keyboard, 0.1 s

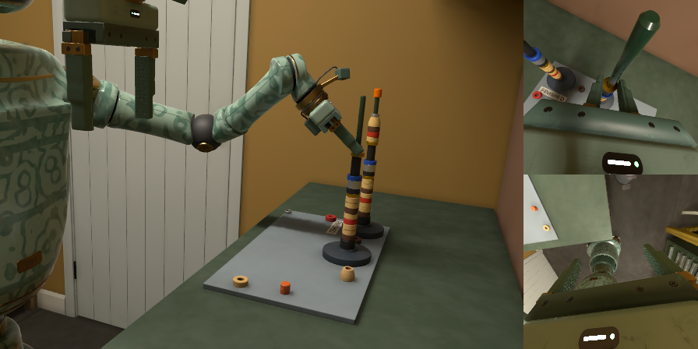R -159 68 534, 0 100 0, -28 0 -96, 110. L 208 170 986, 73 68 -8, -11 0 -99, 25. Base. Camera 428, 1 24 97, 100 -6 0

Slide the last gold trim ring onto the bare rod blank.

L> x10
